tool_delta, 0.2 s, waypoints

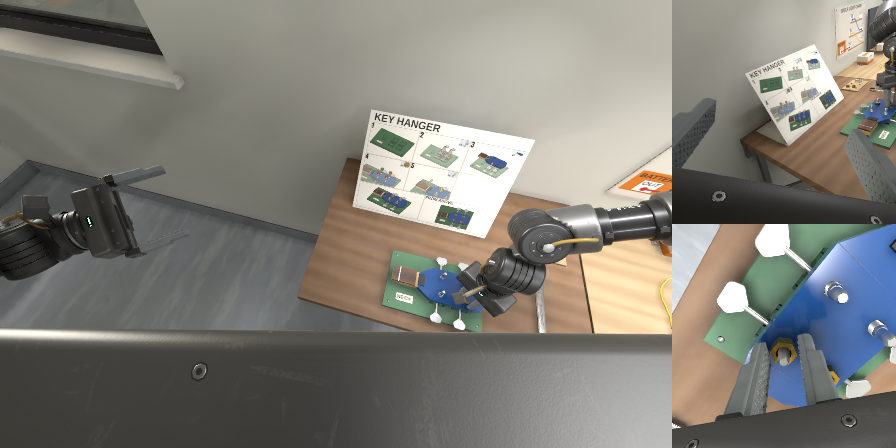R 331 682 172, 0 100 0, -57 0 82, 25. L -292 388 266, 89 7 46, 40 39 -83, 110. Base. Camera 743, 0 87 50, 100 0 0

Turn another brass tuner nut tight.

R500500500500500500477 L500500500 B500500500
